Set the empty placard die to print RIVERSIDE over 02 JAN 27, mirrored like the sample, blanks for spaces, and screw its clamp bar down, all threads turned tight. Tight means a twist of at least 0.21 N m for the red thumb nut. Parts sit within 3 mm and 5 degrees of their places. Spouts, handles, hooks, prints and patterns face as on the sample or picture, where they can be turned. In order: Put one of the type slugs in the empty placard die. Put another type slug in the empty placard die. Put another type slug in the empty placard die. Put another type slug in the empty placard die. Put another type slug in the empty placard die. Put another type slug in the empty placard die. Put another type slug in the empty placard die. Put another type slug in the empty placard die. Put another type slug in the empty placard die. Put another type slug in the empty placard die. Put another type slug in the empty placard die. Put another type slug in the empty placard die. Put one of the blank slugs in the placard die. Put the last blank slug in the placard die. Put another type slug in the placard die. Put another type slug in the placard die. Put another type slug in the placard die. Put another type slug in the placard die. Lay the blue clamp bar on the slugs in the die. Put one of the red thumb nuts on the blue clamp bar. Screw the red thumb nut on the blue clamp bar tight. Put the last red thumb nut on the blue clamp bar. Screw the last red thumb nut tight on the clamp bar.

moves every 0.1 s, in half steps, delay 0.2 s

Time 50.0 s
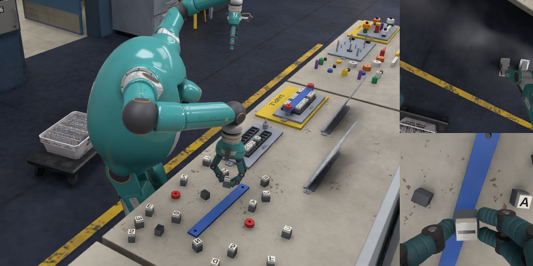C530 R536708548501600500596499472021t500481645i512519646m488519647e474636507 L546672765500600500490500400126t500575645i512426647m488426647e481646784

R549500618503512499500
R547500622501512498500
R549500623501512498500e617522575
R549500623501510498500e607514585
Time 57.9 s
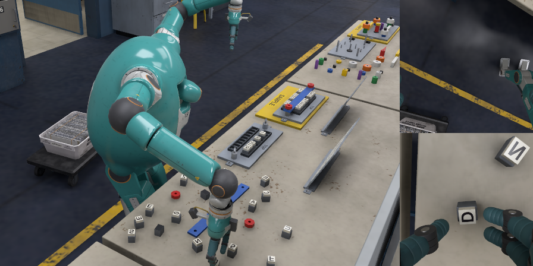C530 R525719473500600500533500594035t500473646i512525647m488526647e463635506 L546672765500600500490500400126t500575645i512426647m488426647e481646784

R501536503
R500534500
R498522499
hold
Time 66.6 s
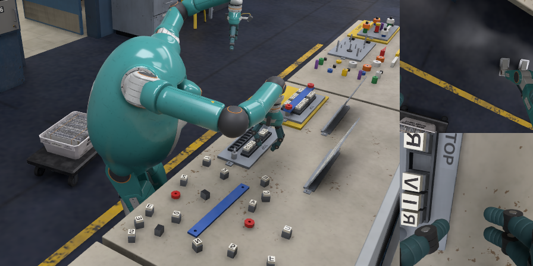C530 R573714607500600502596501471035t500474646i512526647m488526647e534658545 L546672765500600500490500400126t500575645i512426647m488426647e481646784

R489500383499474502500
R487500383497474501500
R488500381498474499500
R490504386500478500500
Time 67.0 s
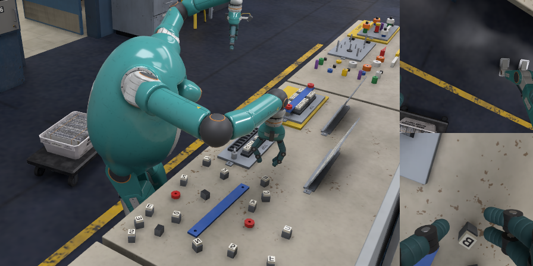C530 R571714581500600501600501491035t500474646i512526647m488526647e521656528 L546672765500600500490500400126t500575645i512426647m488426647e481646784

R489508392499484502500
R492514412499488502500
R496522444e473494483
R499522472498498499500
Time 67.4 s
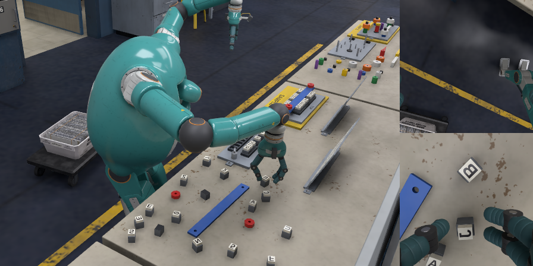C530 R568715557500600500600500505035t500474646i512526647m488526647e507654517 L546672765500600500490500400126t500575645i512426647m488426647e481646784

R500510491
hold
R500500500
hold
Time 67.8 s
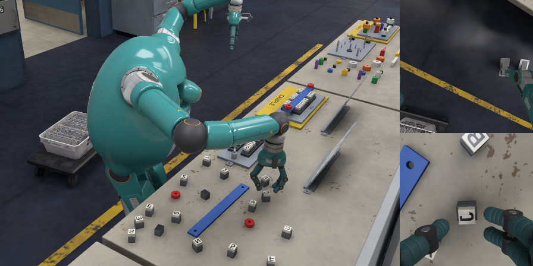C530 R568719552500600500600500507035t500474646i512526647m488526647e503653514 L546672765500600500490500400126t500575645i512426647m488426647e481646784

R500508500
R501522503500502500500
R501532503
R501536503
R500526500
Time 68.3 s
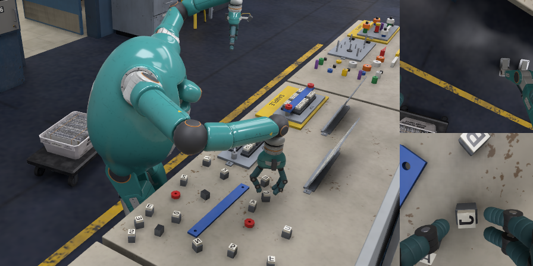C530 R568722552500600500600500506035t500474646i512526647m488526647e504654515 L546672765500600500490500400126t500575645i512426647m488426647e481646784

R500512500
hold
hold
hold
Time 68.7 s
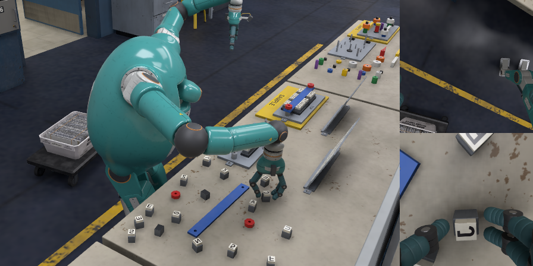C530 R568726552500600500600500506035t500474646i512526647m488526647e504657515 L546672765500600500490500400126t500575645i512426647m488426647e481646784

Rt500506500i500495500m500494500
R499502497
Rt500506500i500495500m500494500
R500500500t500506500i500495500m500494500
Rt500501500i500495500m500498500
R500496500t500502499i500499500m500497499
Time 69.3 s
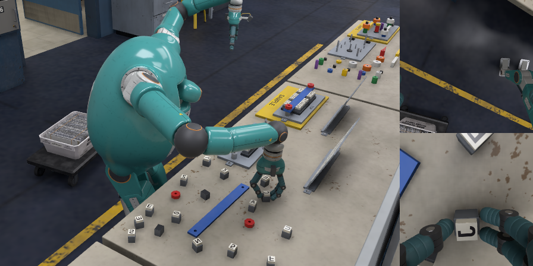C530 R568726552500600500600500506025t500479646i512521647m488521647e504657515 L546672765500600500490500400126t500575645i512426647m488426647e481646784

R500482500t500506498i500497499m500495498
R501462503t500510496i500495498m500493497
R499440511500498500500t500511496i500493497m500492497
R496428525500492500500
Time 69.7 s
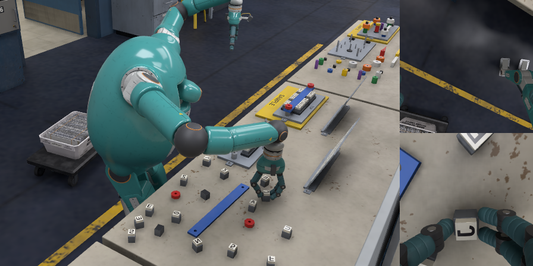C530 R568725552500600500600500506023t500480646i512520647m488519647e504656515 L546672765500600500490500400126t500575645i512426647m488426647e481646784

R492436554500474500500
R489454578500452500500m500491497
R487476586502436501500
R486490583502426501500e536500526
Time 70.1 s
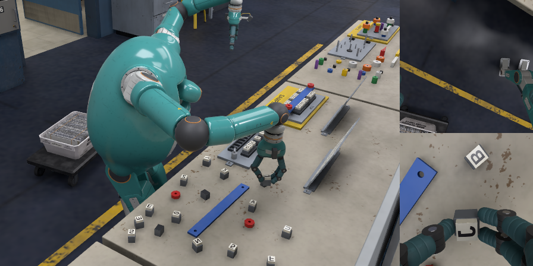C530 R567711558500600500599500515021t500481645i512519646m488519647e505651516 L546672765500600500490500400126t500575645i512426647m488426647e481646784

R488498579500422500500e538502527
R487500577500422500500e539506529
R487502577502422501500e540510532
R489496578502420501500e538506536
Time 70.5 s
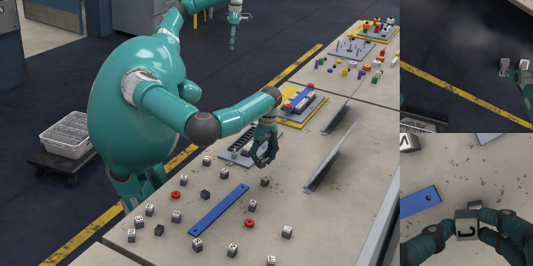C530 R564708576501600500578499563021t500481645i512519646m488519647e513651521 L546672765500600500490500400126t500575645i512426647m488426647e481645784

R487500577502420501500e540508539
R487500577503422499500
R486502578502422501500
R489498578500422500500
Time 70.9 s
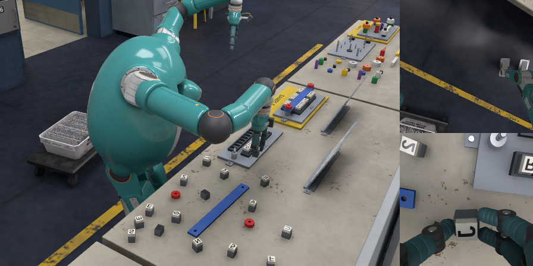C530 R561708593501600500529499596021t500481645i512519646m488519647e522653529 L546671765500600500490500400126t500575645i512426647m488426647e481645784

R489500578500422500500
R487500577502422501500
R486500578502422501500
R487502581503424499500
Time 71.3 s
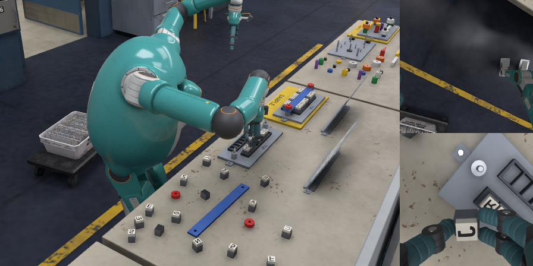C530 R558708610500600501470499595021t500481645i512519646m488519647e531655540 L546672765500600500490500400126t500575645i512426647m488426647e481646784

R486508587503432499500
R485514589500444500500
R488522566500466500500e520506560
R493526539500486500500
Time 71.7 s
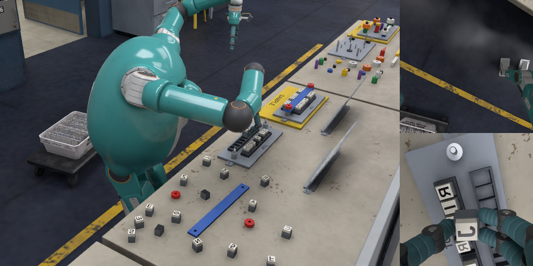C530 R555709627499600502424498565021t500481645i512519646m488519647e538657554 L546672765500600500490500400126t500575645i512426647m488426647e481646784

R496516516
hold
R501500498
hold
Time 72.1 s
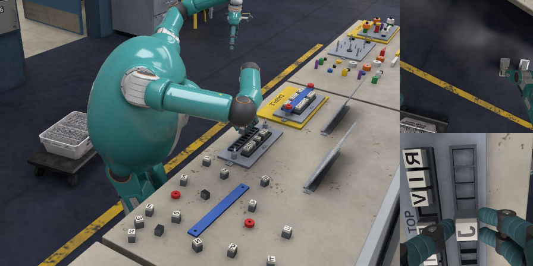C530 R553713638499600501415499552021t500481645i512519646m488519647e541659563 L546672765500600500490500400126t500575645i512426647m488426647e481645784

hold
R500502500501498498500
R500504500
R500506500500498500500
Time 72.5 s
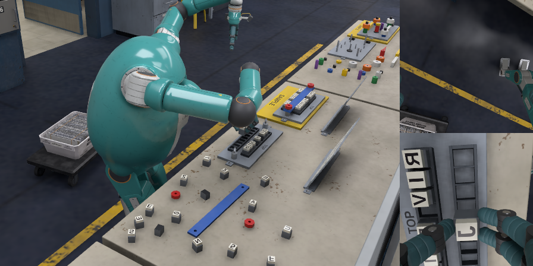C530 R553713637499600501415499552021t500481645i512519646m488519647e541659563 L546672765500600500490500400126t500575645i512426647m488426647e481645784

R500506500
R498510499
R498516499
R499520502
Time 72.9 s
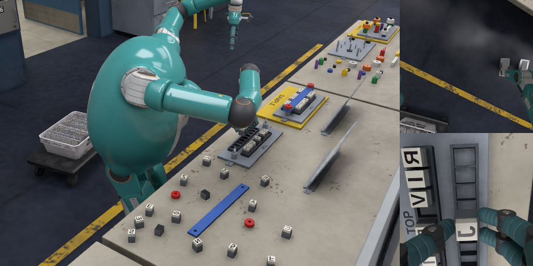C530 R553715637500600501414499551021t500481645i512519646m488519647e541659563 L546672765500600500490500400126t500575645i512426647m488426647e481645784

R500520500
R500514500
hold
hold
